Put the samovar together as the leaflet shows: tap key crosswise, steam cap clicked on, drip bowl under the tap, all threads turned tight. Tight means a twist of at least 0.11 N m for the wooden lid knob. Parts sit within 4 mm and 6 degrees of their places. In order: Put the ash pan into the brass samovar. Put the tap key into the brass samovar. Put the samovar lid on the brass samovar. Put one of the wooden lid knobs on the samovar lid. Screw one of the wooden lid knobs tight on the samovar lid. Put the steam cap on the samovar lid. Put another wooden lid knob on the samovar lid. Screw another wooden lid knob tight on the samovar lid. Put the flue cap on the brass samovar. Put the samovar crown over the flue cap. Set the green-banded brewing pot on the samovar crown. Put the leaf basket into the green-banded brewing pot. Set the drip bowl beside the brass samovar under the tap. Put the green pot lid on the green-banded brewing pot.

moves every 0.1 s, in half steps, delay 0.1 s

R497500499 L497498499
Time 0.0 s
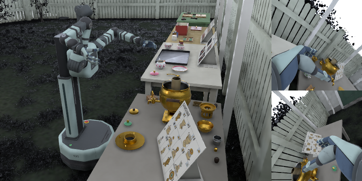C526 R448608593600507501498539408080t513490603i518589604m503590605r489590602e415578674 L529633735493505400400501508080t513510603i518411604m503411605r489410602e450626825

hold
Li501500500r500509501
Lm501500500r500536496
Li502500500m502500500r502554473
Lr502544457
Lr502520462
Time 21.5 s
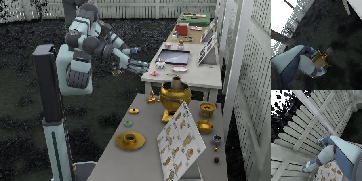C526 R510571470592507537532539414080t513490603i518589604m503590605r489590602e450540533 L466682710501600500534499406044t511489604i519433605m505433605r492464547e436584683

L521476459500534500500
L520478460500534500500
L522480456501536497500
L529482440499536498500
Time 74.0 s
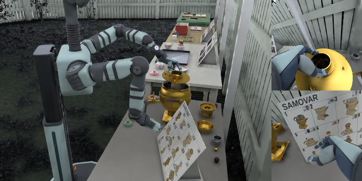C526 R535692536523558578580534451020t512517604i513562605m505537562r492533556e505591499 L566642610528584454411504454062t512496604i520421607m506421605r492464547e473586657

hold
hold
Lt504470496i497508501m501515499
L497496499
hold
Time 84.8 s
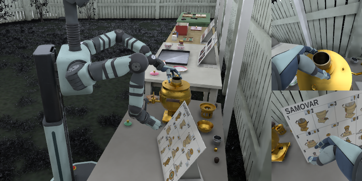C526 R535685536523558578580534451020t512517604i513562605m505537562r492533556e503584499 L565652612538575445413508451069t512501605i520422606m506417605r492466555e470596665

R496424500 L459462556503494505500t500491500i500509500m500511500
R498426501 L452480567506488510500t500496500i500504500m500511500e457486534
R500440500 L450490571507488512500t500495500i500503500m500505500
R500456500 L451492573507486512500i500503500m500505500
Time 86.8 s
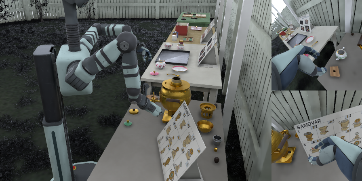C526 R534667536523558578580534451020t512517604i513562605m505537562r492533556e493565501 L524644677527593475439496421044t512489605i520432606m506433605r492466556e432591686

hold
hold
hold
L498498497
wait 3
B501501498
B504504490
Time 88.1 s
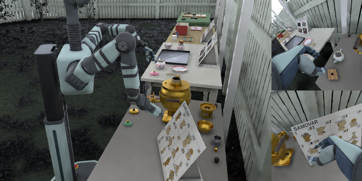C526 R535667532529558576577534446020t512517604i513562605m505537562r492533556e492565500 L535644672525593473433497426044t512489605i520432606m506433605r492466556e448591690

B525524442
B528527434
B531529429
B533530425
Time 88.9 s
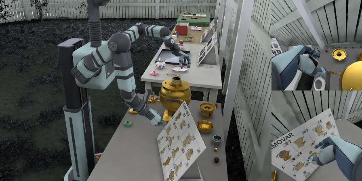C526 R538667509555558560550534420020t512517604i513562605m505537562r492533556e485565496 L591644640513593465410496457044t512489605i520432606m506433605r492466556e514591689

B533530426
B530529430
B527526436
L496498500 B524523443
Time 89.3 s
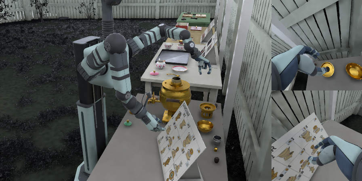C526 R536667496567558546531534411020t512517604i513562605m505537562r492533556e481565496 L617644611505593464402497478044t512489605i520432606m506433605r492466556e552590677

B521520452
B517517461
B513512470
B508508481
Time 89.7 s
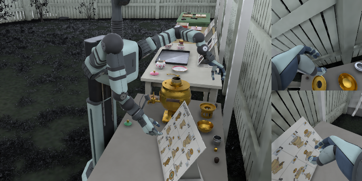C526 R532667488574558535517534407020t512517604i513562605m505537562r492533556e478565496 L630644590500593464400497493044t512489605i520432606m506433605r492466556e576590665

B503503492
hold
hold
hold
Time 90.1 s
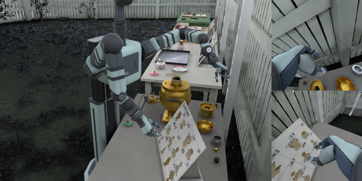C526 R531667486575558532514534407020t512517604i513562605m505537562r492533556e477565496 L632644584498593464400497497044t512489605i520432606m506433605r492466556e581591661

hold
L505514516503498501500
L507530534506494501500
L511546552507492500500
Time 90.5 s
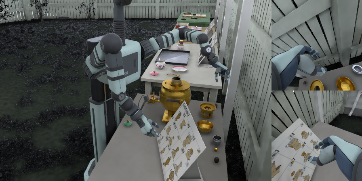C526 R531667486575558532514534407020t512517604i513562605m505537562r492533556e477565496 L632645586498593464400497496044t512489605i520432606m506433605r492466556e580591662

L516556563510490501500
L520562570510488501500
L519562568511488503500
L519562568511488503500
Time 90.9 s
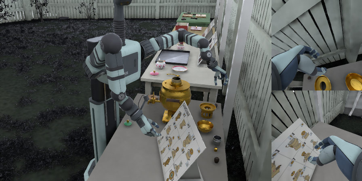C526 R531667486575558532514534407020t512517604i513562605m505537562r492533556e477565496 L636657598500595470401496488044t512489605i520432606m506433605r492466556e579597667

L519562568512488500500
L519562568512488500500
L518560567510488501500
L518562567510488501500
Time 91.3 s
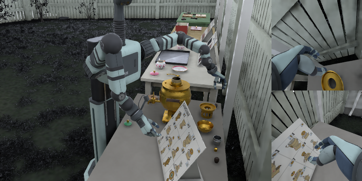C526 R531667486575558532514534407020t512517604i513562605m505537562r492533556e477565496 L642673615501598479402497478044t512489605i520432606m506433605r492466556e578603671

L519562568510490501500
L519560568511490503500
L518560567513488502500
L518560567512488500500
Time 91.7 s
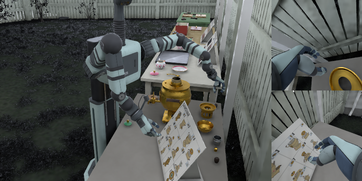C526 R531667486575558532514534407020t512517604i513562605m505537562r492533556e477565496 L647687630501599487405497470044t512489605i520432606m506433605r492466556e579606670

L519562568510488501500
L519562568510488501500
L517558565512488500500
L515548554509492499500
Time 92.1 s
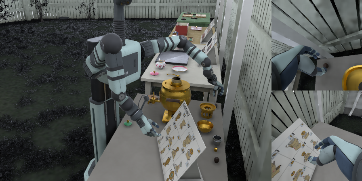C526 R531667486575558532514534407020t512517604i513562605m505537562r492533556e477565496 L651699643500600494407498462044t512489605i520432606m506433605r492466556e581608666

L511534540507494500500
L504516521
L499502506
hold
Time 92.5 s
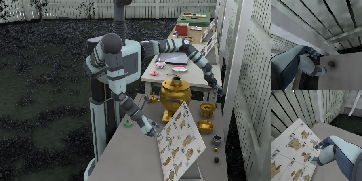C526 R531667486575558532514534407020t512517604i513562605m505537562r492533556e477565496 L654707652500600500409500458044t512489605i520432606m506433605r492466556e584611661

hold
L499510498
L499524498
L499538498e508530479
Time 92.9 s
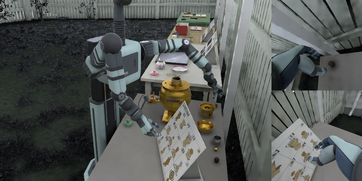C526 R531667486575558532514534407020t512517604i513562605m505537562r492533556e477565496 L654709652500600500409500458044t512489605i520432606m506433605r492466556e584613659

L498544497499500498500
L498542497
L499536498
L499528498
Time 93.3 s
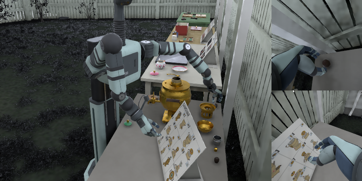C526 R531667486575558532514534407020t512517604i513562605m505537562r492533556e477565496 L655718652500600499409500458044t512489605i520432606m506433605r492466556e585618656

L497520499
L497514499
L497508499
L497502499
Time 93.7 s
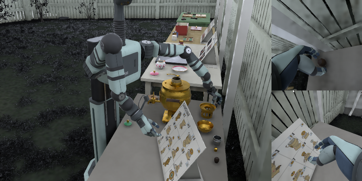C526 R531667486575558532514534407020t512517604i513562605m505537562r492533556e477565496 L655723652500600499409500458044t512489605i520432606m506433605r492466556e586622653

hold
L498498501
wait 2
Lt500498500i500502500m500502500
Lt500494500i500505500m500505500
Lt500491500i500508500m500508500
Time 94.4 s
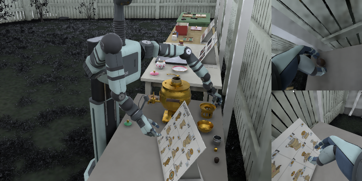C526 R531667486575558532514534407020t512517604i513562605m505537562r492533556e477565496 L655724652501600499409500458043t512489605i520433606m506433605r492466556e586623652

Lt500489500i500510500m500510500
Lt500495500i500503500m500505500
Lt501493498i500505499m500504499r500500499
Lt500500499i500502500m500501500
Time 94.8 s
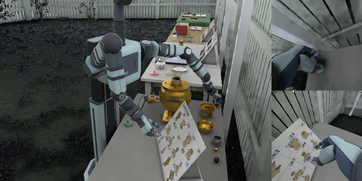C526 R531667486575558532514534407020t512517604i513562605m505537562r492533556e477565496 L655724652501600499409500458024t513479605i520442606m506443605r492466556e586623652

Li500505500
Lt500491498i499504499m500505499
Lt502479494i499508497m499509496r500500498
L497496499
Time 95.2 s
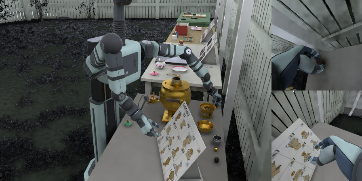C526 R531667486575558532514534407020t512517604i513562605m505537562r492533556e477565496 L655724652501600499409500458021t513478604i520444606m506444605r492466555e586623652

L497490499i499509498m499509497r500500498
L497482499m500509497r500500498
L498474501t502482494i499510497r500500498
L497470499t502481494r500500498
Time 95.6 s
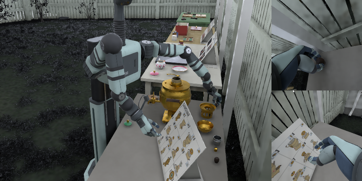C526 R531667486575558532514534407020t512517604i513562605m505537562r492533556e477565496 L655722652501600499409500458019t513475604i520444605m505444605r492466552e586622653

L497472499t502480493m500510496r500500498
L497480499i498510497r500500498
L497488499t502479492r500500498
Lm499511496r500499498
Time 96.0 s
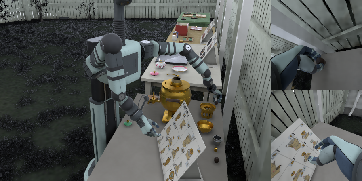C526 R531667486575558532514534407020t512517604i513562605m505537562r492533556e477565496 L655717651501600499409500458018t513476604i520444605m505445605r492466550e585618656

Lt502478492i499511497
hold
L499496498t502477491i498512496m500512495r500499499
L507486484500496500500
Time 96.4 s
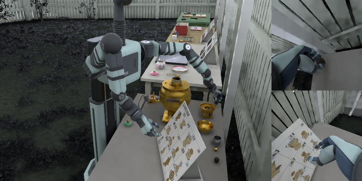C526 R531667486575558532514534407020t512517604i513562605m505537562r492533556e477565496 L655717652501600499409500458018t513475604i520444605m504445605r492465548e585618656

L517472466500492500500i498513496
L526458446500488500500r500499499
L533450435500484500500
L534446429500484500500
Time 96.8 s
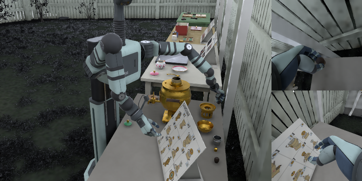C526 R531667486575558532514534407020t512517604i513562605m505537562r492533556e477565496 L658712645500600499412500453018t513475604i520444605m504445605r492464547e587616651

L534444429502484499500
L535444431502484499500
L534446434500484500500
L524454452500486500500t502478492i498512496m500510496
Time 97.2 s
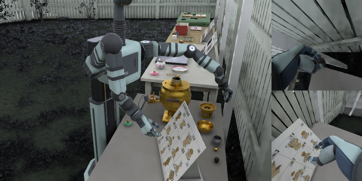C526 R531667486575558532514534407020t512517604i513562605m505537562r492533556e477565496 L667699628501600499419500441018t513475604i521444605m504445605r492464546e591616629

L514462470500490500500
L511466484502492499500
L512466485502490499500t501479492e482540429
L512456485499488498500
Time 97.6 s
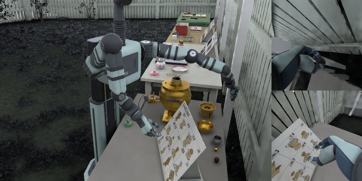C526 R531667486575558532514534407020t512517604i513562605m505537562r492533556e477565496 L671692622500600500423500436018t513475604i521444605m504445605r492464546e589619618

L513438490499486498500
L510434501500482500500
L507426519500478500500
L504418533500476500500t502479492
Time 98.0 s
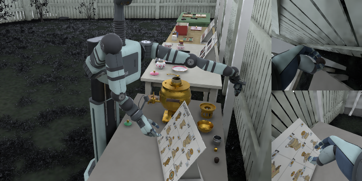C526 R531667486575558532514534407020t512517604i513562605m505537562r492533556e477565496 L675681620501600499431500428018t512475604i521445605m504445605r492464546e587622611

L504412540500476500500
L505412539500478500500
L503422536500480500500
L500434531499482498500
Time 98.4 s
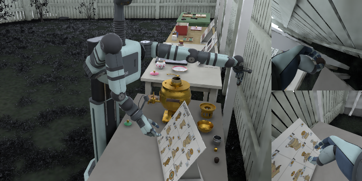C526 R531667486575558532514534407020t512517604i513562605m505537562r492533556e477565496 L677663627500600499444500417018t512475604i521445605m504445605r492464546e589615614

L500440526499484498500
Re503504501 L490434522500482500500e503458520
L474424523500474500500e497444499
L460430511500472500500
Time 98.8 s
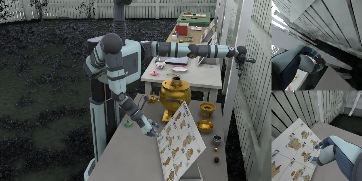C526 R531667486575558532514534407020t512517604i513562605m505537562r492533556e477565496 L678648634500600500458500409018t512475604i521445605m504445605r492464546e590604619

L446450500500474500500
L435462491500476500500
L424470484500476500500
L414476478501476502500
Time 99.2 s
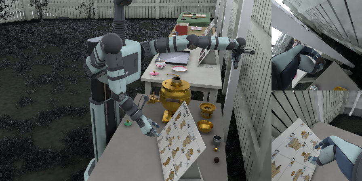C526 R531667486575558532514534407020t512517604i513562605m505537562r492533556e477565496 L669638634501600499475499403018t512475604i521445605m504445605r492464546e586590611

L407476475503474501500
L406478474503472501500
L408478473500472500500
L410480473498474501500
